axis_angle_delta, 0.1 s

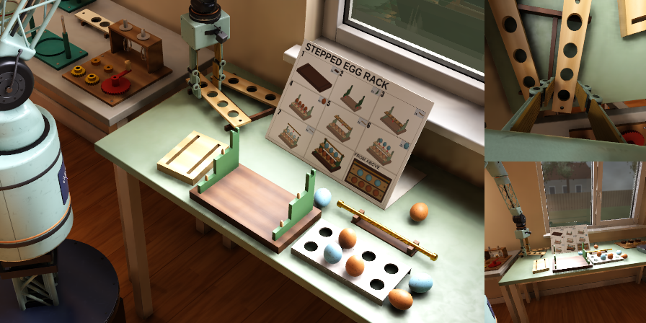R 578 226 47, 0 0 -100, -92 -38 0, 55. Base. Camera 321 -1685 1390, 14 75 -65, 98 -18 1

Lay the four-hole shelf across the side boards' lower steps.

position: 0.0 -0.3 3.8; rotation: 0.00 0.00 1.00 0.5; gripper: 4.7
base: 0.0 0.0 0.0
